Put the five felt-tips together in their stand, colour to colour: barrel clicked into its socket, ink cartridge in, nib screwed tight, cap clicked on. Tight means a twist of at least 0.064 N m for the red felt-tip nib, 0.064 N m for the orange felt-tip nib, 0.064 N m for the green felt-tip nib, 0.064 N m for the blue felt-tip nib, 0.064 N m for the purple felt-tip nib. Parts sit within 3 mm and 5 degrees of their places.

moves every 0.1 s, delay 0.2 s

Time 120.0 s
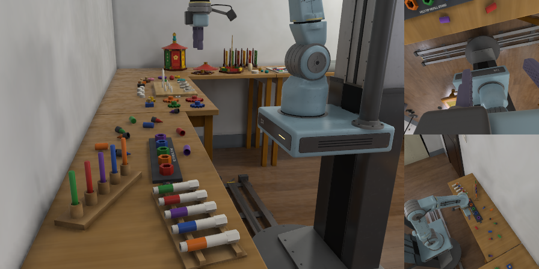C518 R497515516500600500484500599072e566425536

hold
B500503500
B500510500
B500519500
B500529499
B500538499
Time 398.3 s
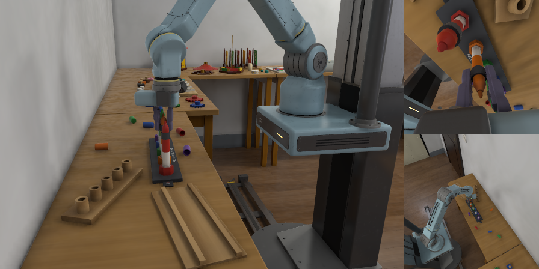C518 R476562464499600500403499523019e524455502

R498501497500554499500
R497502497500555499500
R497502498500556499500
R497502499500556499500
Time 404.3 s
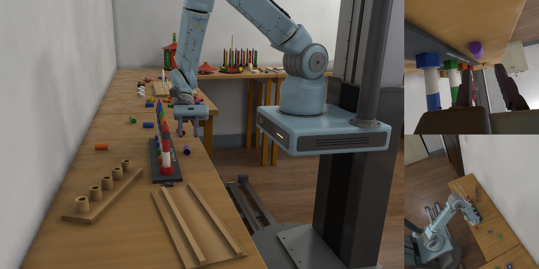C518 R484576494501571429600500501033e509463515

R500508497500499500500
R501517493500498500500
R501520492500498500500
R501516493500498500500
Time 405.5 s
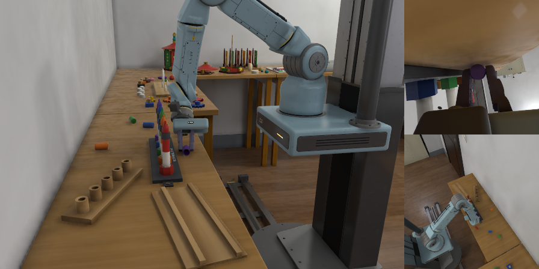C518 R484585490503571429600500504020e504471513

R500493500
R501486501501499500500
R505475503506494501500
R510468504513488502500
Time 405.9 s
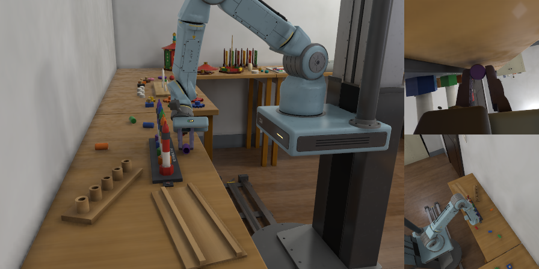C518 R484583490503571429600500504020e505470513

R515463506520482504500
R516463510525477506500
R515461513527474509500
R512460514528474512500e560469481
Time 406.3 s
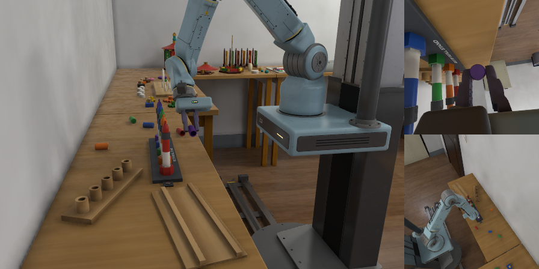C518 R489569493513585448597501525020e518456509

R507460515526474516500e559474484
R501460516525474518500
R492460518523473520500
R482462517521473523500
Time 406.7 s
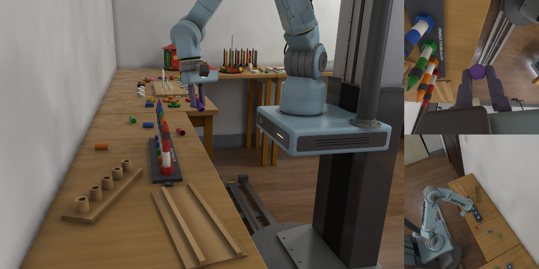C518 R493551499506599489579501561020e543442502

R471467515519472526500
R463475512516472527500
R460487508512474526500
R463499504509477525500
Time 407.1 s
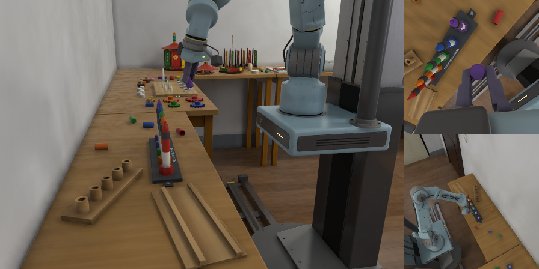C518 R484536506471594515548501588020e561436502

R467507501506481522500
R473516500504485517500
R481523501502489512500
R489523500500493507500
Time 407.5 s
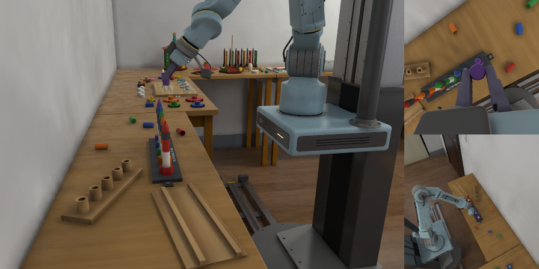C518 R469536508437577511517500599020e560438498

R496517500500497503500
R500509500
hold
hold
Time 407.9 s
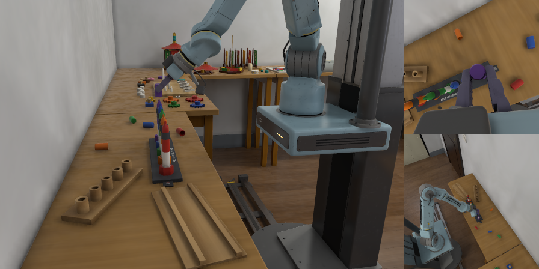C518 R465544508429571506509500600020e551444494

hold
R500504501
R500508502499500499500
R500512502
R500513502
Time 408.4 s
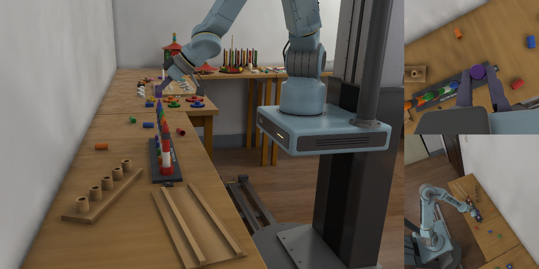C518 R465545508429571506509500600020e550444493

R500513500
R500513500
R500511500
R500510500
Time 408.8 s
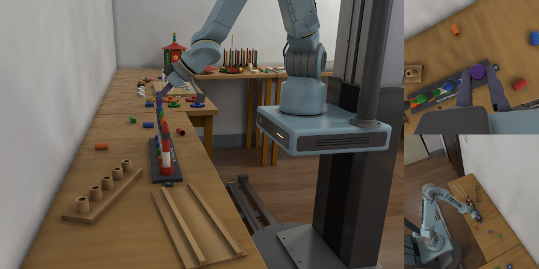C518 R465551509430571506509501600020e545448491

R500510500
R500511500
R500511500
hold
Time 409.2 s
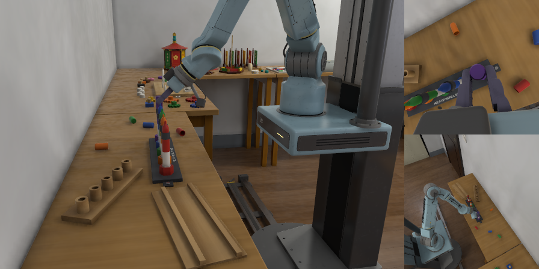C518 R465553509429570506509501600020e544449490

hold
R499506500
R499502499500501497513
hold
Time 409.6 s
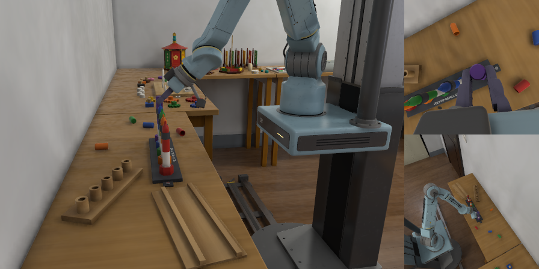C518 R465553508429570506508500600020e544450489

R500500500
hold
R501498499
R505494497
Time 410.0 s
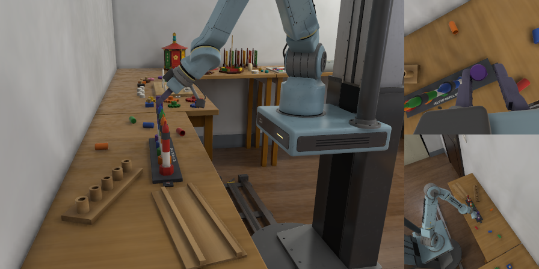C518 R465553508430572507509500600033e544449490

R509489497
R513486501500501499500
R513485507499503496500
R510488518498509489500
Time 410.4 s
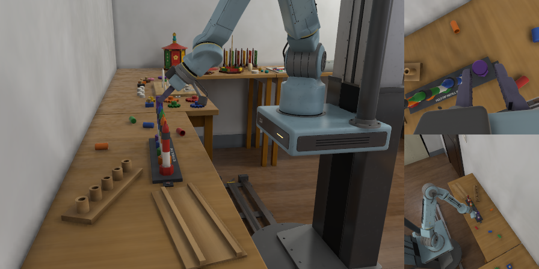C518 R468550507431572506509500600033e550446491

R506493527497516481500
R503499530495519477500
R504501530493520476500e478493535
R504505532490521475500e474500529
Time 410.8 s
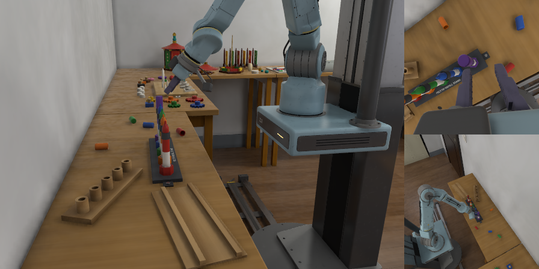C518 R472546514444582512523501597033e551440500

R505512530487522474500e466508522
R505519529484524474500e458515520
R504526524481525475500e451521523
R503531518479524477500e449527528
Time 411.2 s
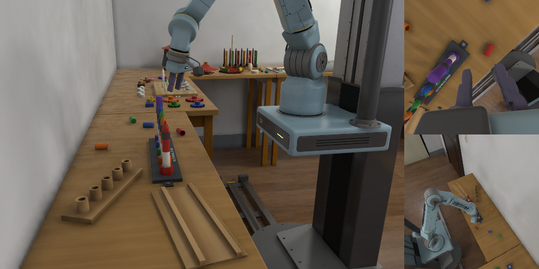C518 R474548528482598510553501585033e539440513

R502534512477525478500
R502534508476524481500
R501532504476521486500
R500529503480518490500
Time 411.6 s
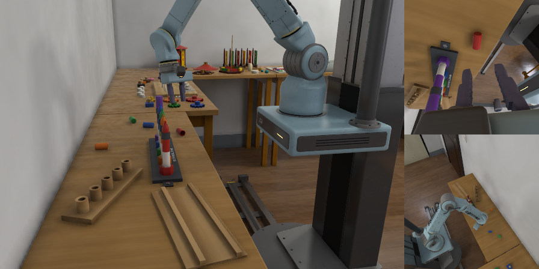C518 R476561536515597479581500559033e518451525

R500524501487511493500
R500518500493506497500
R500509500498502499500
hold
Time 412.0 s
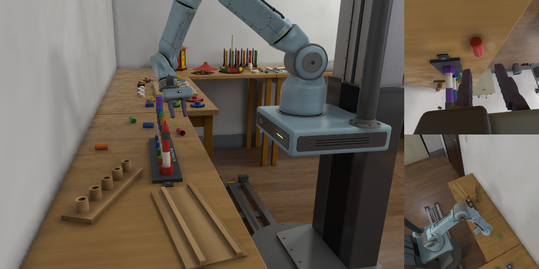C518 R476573537520583448593500537033e504463539

hold
hold
R502510497500499500500
R504519494500498500500
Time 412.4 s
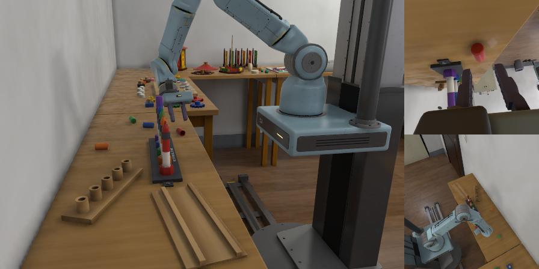C518 R476576537520582446594500535033e502465541

R504522494500497500500
R504518495
R503512496500498501500
R502506498500499500467
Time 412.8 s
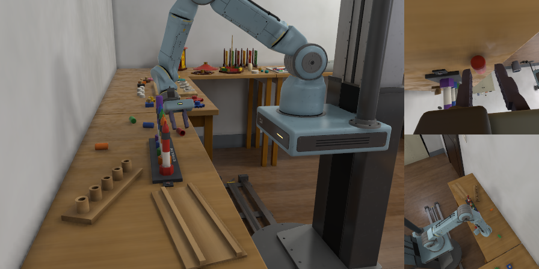C518 R477583535522582447592500538033e500469540

R500502500
hold
hold
hold
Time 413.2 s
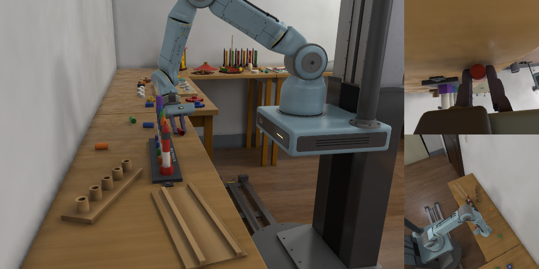C518 R478585534522582447592500539020e498471540

hold
R500499500
R500493500
R500485499501499501500
R501473497504495502500
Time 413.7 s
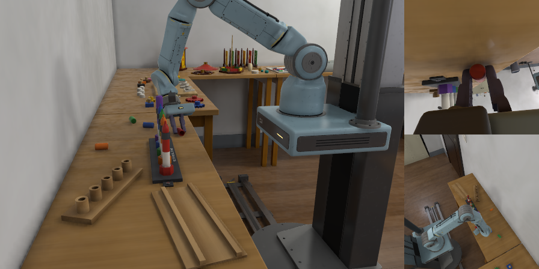C518 R478585534522582447592500539020e498471540

R501463494508490504500
R501459489512484507500
R501462484515479509500
R501466477516477512500
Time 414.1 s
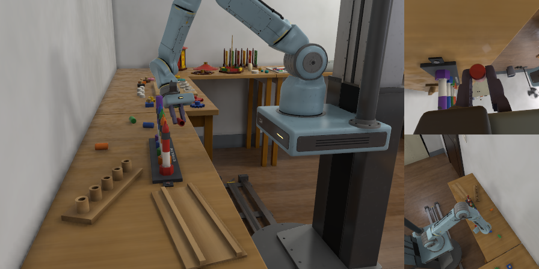C518 R478574533523586454589501546020e505462535

R501469473515476514500
R500471467514475515500
R500475463513475517500
R500479459511474519500
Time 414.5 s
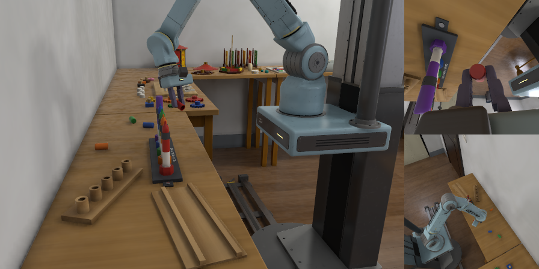C518 R478557522516598486565500576020e527446517

R500480454510472522500
R499482450508471524500
R500484446505470526500
R500486443501468528500
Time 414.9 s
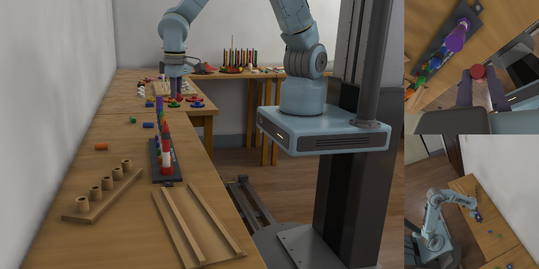C518 R478549506493600503534500594020e540441509

R500488442498468527500
R500491445496470526500
R500493445493470525500
R500496447490471523500
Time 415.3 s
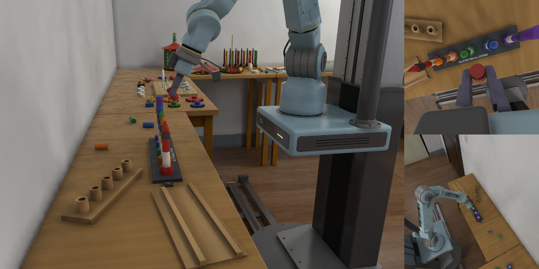C518 R477542482454589494487500599020e555438502

R500498448488473521500
R501502454490479515500
R500507464493488508500
R499511477496494504500
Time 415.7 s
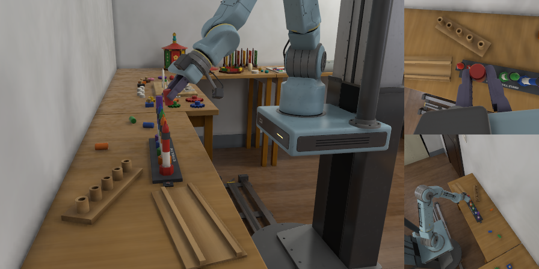C518 R477540458436565459446500584020e553440499

R499513491
R499510499
R499505501
hold
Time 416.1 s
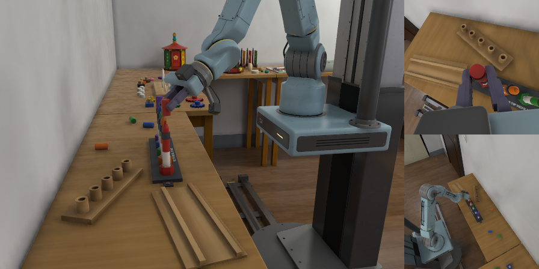C518 R477543447437557447436500577020e549445493

hold
R499504502
R498508503
R499511502
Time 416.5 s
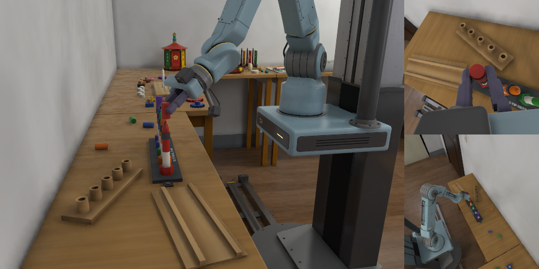C518 R477545447437557448436500577020e548446492

R499513500
R500514500
R499513500
R500511500
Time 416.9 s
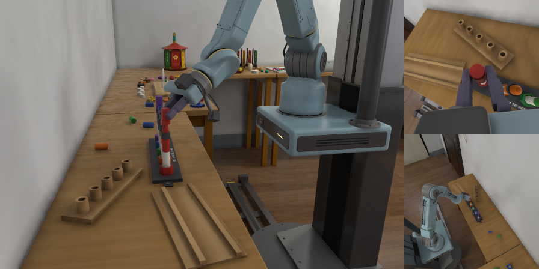C518 R477549447437557448436500577020e546448490

R500510500
R500509500
R500511500
hold
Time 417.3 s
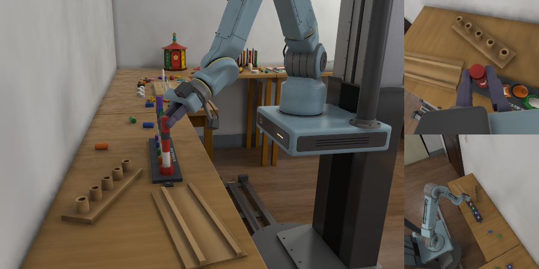C518 R477553447436557447436500577020e543451488

hold
R500510500501500497500
hold
hold
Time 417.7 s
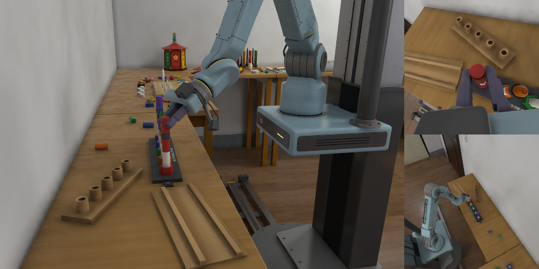C518 R477553447436556447436499577020e543452487

R500506498
R500502497501500498513
R500502498501500498500
hold
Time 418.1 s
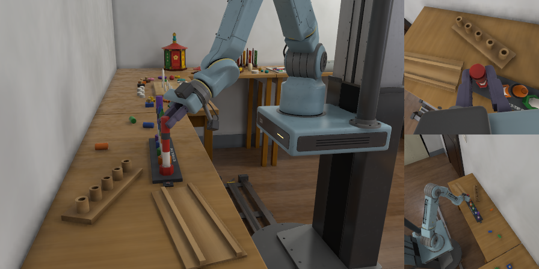C518 R476553447436556447436500577020e543452488

hold
R501498500
R505496502
R510492504
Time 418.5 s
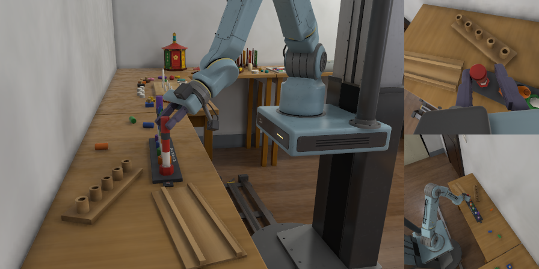C518 R476554447437558448436500577033e543452488

R513485508
R514480513501498500500
R516479524505492500500
R517482533509486499500
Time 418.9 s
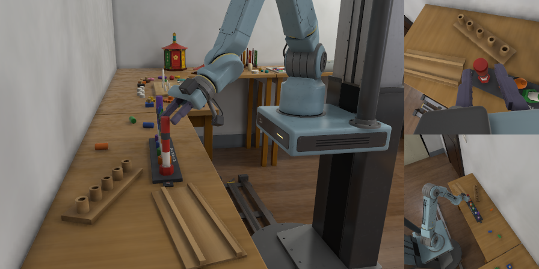C518 R480550449437558448436500577033e547448490

R515488539512482500500
R512495540514480502500
R509499542515477504500
R506503550517474507500
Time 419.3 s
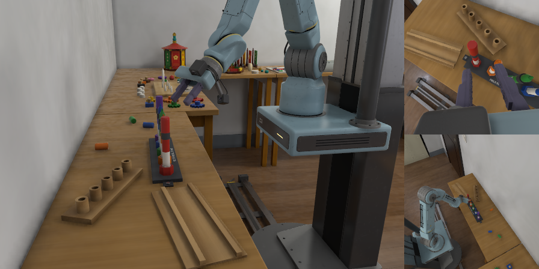C518 R487542462447564445423492564033e550438506

R502506558518471510500
R498509560518470512500e491498519
R495512560518471511500e488501513
R491514559519473509500e486503510
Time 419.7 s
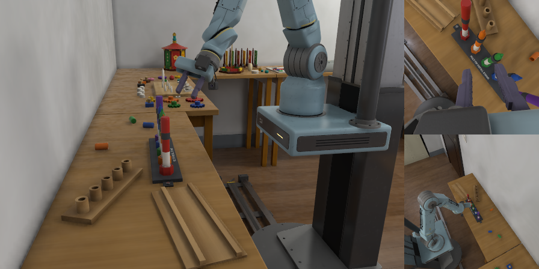C518 R490544486463575445407469520033e547433522

R487514557521477508500e485505506
R485515554523479507500e486506501
R483515551525481506500e486508495
R482515547528483507500
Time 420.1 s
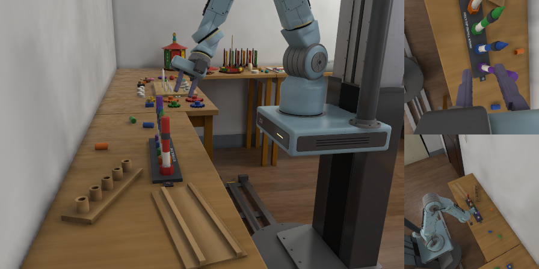C518 R487549509471584454412458478033e542435525

R481513542528484508500
R484511531523487508500
R487509523518490507500
R489508519516492507500e492509486
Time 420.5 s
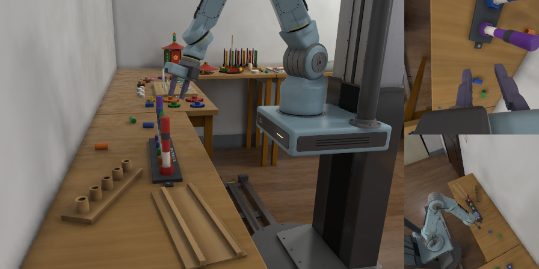C518 R479555532470594486429468437033e535439521

R489508518515492507500e491513476
R490508515513492507500e491517467
R490507514511492507500e490524458
R489507513511492507500e490530454
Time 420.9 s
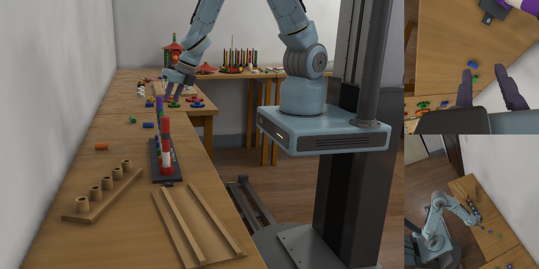C518 R475559539462593502439477424033e532443516

R489507513511492508500
R489508514511491509500
R485511516512489512500
R482513517513487514500
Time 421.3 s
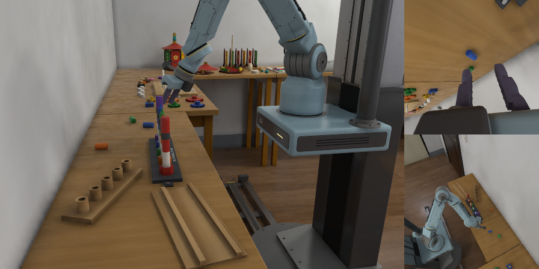C518 R470562545452587512451485414033e528454498

R480515519513485516500
R478521519511486516500
R478526517508488513500
R486524510504493508500
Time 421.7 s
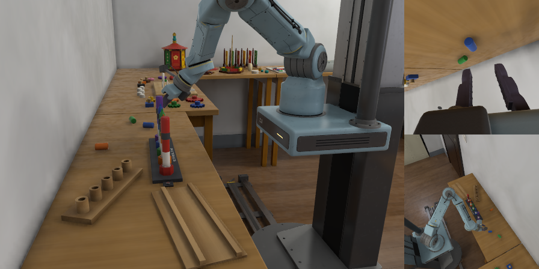C518 R463567553433572516471495404033e517478484

R494517505501497504500
R498508501
R499503500500500500500
hold
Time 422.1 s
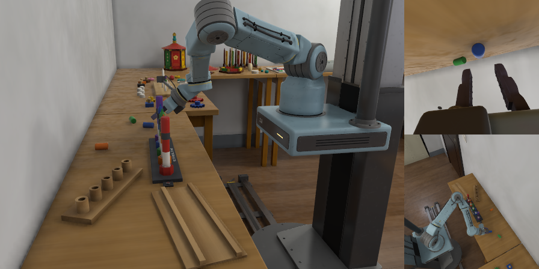C518 R456576558422562513483500401033e506496486

hold
R495507499
R490515499500501500500
R488518500
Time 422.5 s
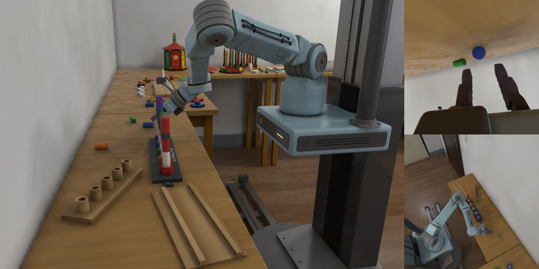C518 R456577558422562513483500401033e506498486

R490514500
R493510500
R497505500500501500467
hold
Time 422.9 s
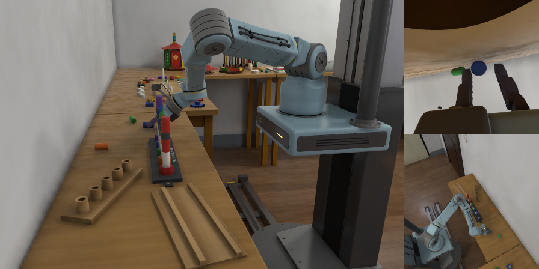C518 R452583558422562514483500402033e504503486

R500500499
hold
hold
hold
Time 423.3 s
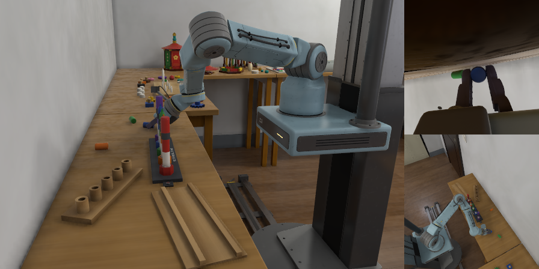C518 R451584558423562515482500402020e504504486

R500499500
R500494500
R500486500499501499500
R501475499495504497500
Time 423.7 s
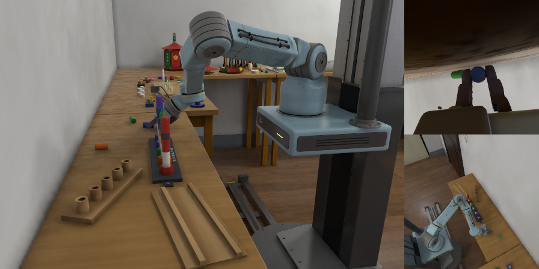C518 R451584558423562515482500402020e504504485

R501466498489507494500e511449513
R503465495482511491500e515443516
R504468493477514489500e517439527
R504467490473514490500e518433541
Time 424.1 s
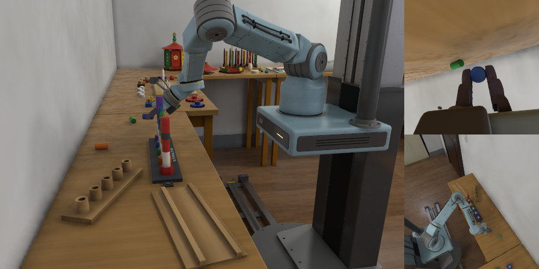C518 R451574557426566513476493403020e507490488

R505466487470512492500e519435551
R506467481468511495500
R507468474468510497500
R509468468470509497500
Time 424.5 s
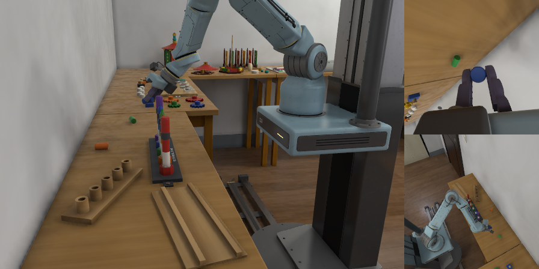C518 R453560553437578498455461419020e515463504

R511471463475508495500
R512475461481508491500
R512481463487507486500e528481503
R511485466490507484500
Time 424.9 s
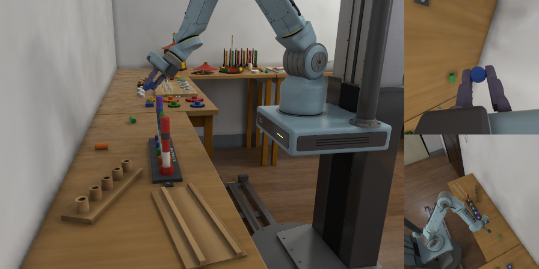C518 R457547539439574472443435450020e527445519

R510489470493506483500
R509492474494506482500
R508494477494506482500
R509495477494507481500
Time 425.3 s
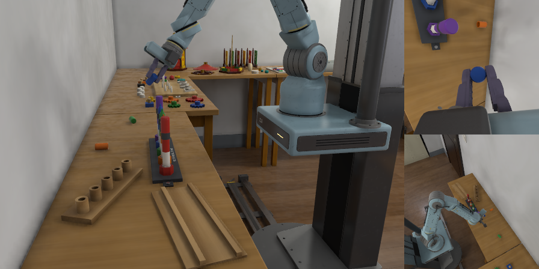C518 R462539523456582465422445469020e538438520

R510496475492508479500
R510497472490509477500
R510498468486512477500
R512500463483515477500
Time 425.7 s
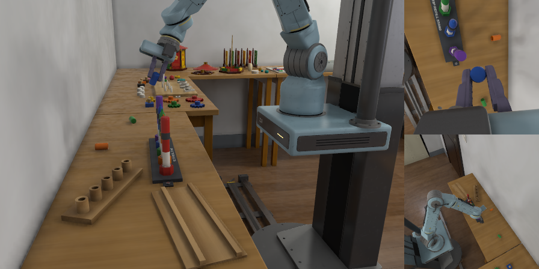C518 R465537514474588460408465481020e538439517

R511506465484514481500
R508513472488510487500
R505517483493506493500
R502517493497503498500
